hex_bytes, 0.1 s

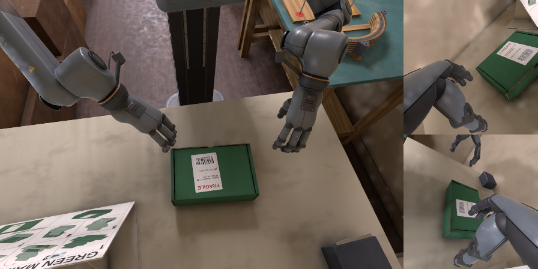R -121 532 286, 0 100 0, 91 0 -41, 83, tips 16 -3 124, 28 96 124, 6 97 124, -17 96 121. L 219 547 300, -11 99 3, 17 -1 99, 83, tips 16 3 123, 28 -96 125, 6 -97 124, -17 -97 121. Base. Camera 1520, 1 89 46, 100 -1 0

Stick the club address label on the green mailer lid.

done
